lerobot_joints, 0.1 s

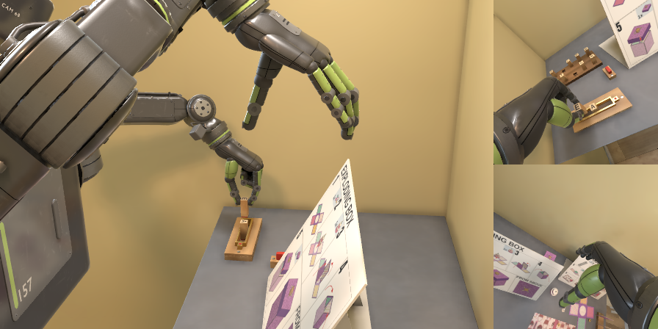R joints 133 3 -84 80 -85 97 -103, 417 81 1259, 0 0 -100, 100 0 0, 96, tips 15 -12 123, 21 106 124, 4 106 125, -13 107 122, -28 104 102. L joints 99 121 -105 91 112 -54 -35, 243 626 891, 0 -13 -99, -100 -4 0, 4, tips 15 -33 124, 16 -59 125, 7 -45 63, -10 -43 56, -22 -42 50. Torso joints 396. Base. Camera 494 -648 1504, -17 91 -38, 98 18 -2
{"right_j1.pos": 133.1, "right_j2.pos": 3.1, "right_j3.pos": -83.8, "right_j4.pos": 79.7, "right_j5.pos": -85.1, "right_j6.pos": 97.4, "right_j7.pos": -102.6, "right_grip.pos": 100, "right_thumb_x.pos": 15.0, "right_thumb_y.pos": -12.0, "right_thumb_z.pos": 123.1, "right_index_x.pos": 21.1, "right_index_y.pos": 105.6, "right_index_z.pos": 124.2, "right_middle_x.pos": 3.9, "right_middle_y.pos": 106.3, "right_middle_z.pos": 125.3, "right_ring_x.pos": -12.5, "right_ring_y.pos": 106.7, "right_ring_z.pos": 121.6, "right_little_x.pos": -28.1, "right_little_y.pos": 104.3, "right_little_z.pos": 102.2, "left_j1.pos": 98.7, "left_j2.pos": 121.3, "left_j3.pos": -105.4, "left_j4.pos": 91.1, "left_j5.pos": 112.1, "left_j6.pos": -53.7, "left_j7.pos": -34.9, "left_grip.pos": 4, "left_thumb_x.pos": 15.3, "left_thumb_y.pos": -33.4, "left_thumb_z.pos": 124.1, "left_index_x.pos": 15.9, "left_index_y.pos": -59.5, "left_index_z.pos": 125.2, "left_middle_x.pos": 6.8, "left_middle_y.pos": -45.3, "left_middle_z.pos": 62.5, "left_ring_x.pos": -10.1, "left_ring_y.pos": -43.3, "left_ring_z.pos": 55.7, "left_little_x.pos": -22.1, "left_little_y.pos": -42.0, "left_little_z.pos": 50.4, "t1.pos": 396.1, "forward.pos": 0.0, "left.pos": 0.0, "turn_left.pos": 0.0}

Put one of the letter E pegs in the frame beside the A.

{"right_j1.pos": 133.1, "right_j2.pos": 3.1, "right_j3.pos": -83.9, "right_j4.pos": 79.8, "right_j5.pos": -85.1, "right_j6.pos": 97.4, "right_j7.pos": -102.6, "right_grip.pos": 100, "right_thumb_x.pos": 14.9, "right_thumb_y.pos": -12.0, "right_thumb_z.pos": 123.1, "right_index_x.pos": 21.1, "right_index_y.pos": 105.6, "right_index_z.pos": 124.3, "right_middle_x.pos": 3.9, "right_middle_y.pos": 106.3, "right_middle_z.pos": 125.3, "right_ring_x.pos": -12.6, "right_ring_y.pos": 106.7, "right_ring_z.pos": 121.6, "right_little_x.pos": -28.2, "right_little_y.pos": 104.3, "right_little_z.pos": 102.2, "left_j1.pos": 99.1, "left_j2.pos": 121.2, "left_j3.pos": -107.0, "left_j4.pos": 90.7, "left_j5.pos": 112.4, "left_j6.pos": -52.8, "left_j7.pos": -35.9, "left_grip.pos": 0, "left_thumb_x.pos": 16.0, "left_thumb_y.pos": -43.5, "left_thumb_z.pos": 120.6, "left_index_x.pos": 17.4, "left_index_y.pos": -49.4, "left_index_z.pos": 121.8, "left_middle_x.pos": 6.8, "left_middle_y.pos": -45.3, "left_middle_z.pos": 62.4, "left_ring_x.pos": -10.2, "left_ring_y.pos": -43.6, "left_ring_z.pos": 55.6, "left_little_x.pos": -21.4, "left_little_y.pos": -41.2, "left_little_z.pos": 51.1, "t1.pos": 396.1, "forward.pos": 0.0, "left.pos": 0.0, "turn_left.pos": 0.0}
